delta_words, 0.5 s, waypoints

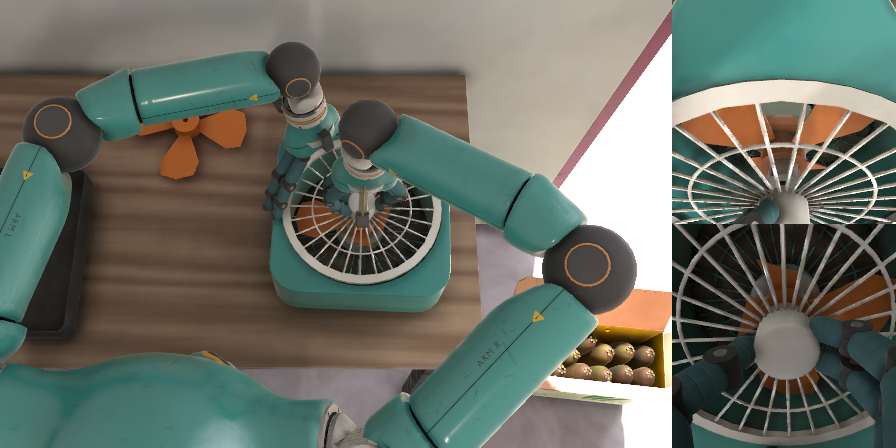R 43 1029 415, 1 100 0, -100 1 2, 32, tips 0 -24 145, 12 23 146, -12 25 146. L -12 1063 476, 18 96 -20, 77 -1 64, 126, tips 0 102 125, 12 -102 128, -12 -103 128. Base. Camera 1156, 0 94 35, 100 0 0

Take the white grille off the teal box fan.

R right 1 up 8 away 2 tipaway 0 close 15t500533484i500474490m500473490 L down 15 tipaway 0t500499501i500500500m500506504 B500500500
